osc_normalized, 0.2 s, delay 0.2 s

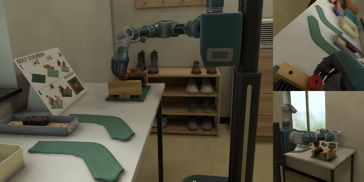R 482 -19 888, 0 0 -100, 3 100 0, 26, tips 12 24 124, 22 66 125, 4 64 126, -12 59 122, -27 61 110. Base. Camera 122 1235 1176, 22 -94 -27, -97 -22 -5

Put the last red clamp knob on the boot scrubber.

[0.002, 0.003, -0.001, -0.003, 0.002, -0.011, 0.33, 0.001, -0.013, 0.001, -0.001, 0.007, 0.000, -0.001, 0.020, 0.001, 0.000, 0.007, 0.000, 0.000, 0.007, 0.000, 0.000, 0.000, 0.000]
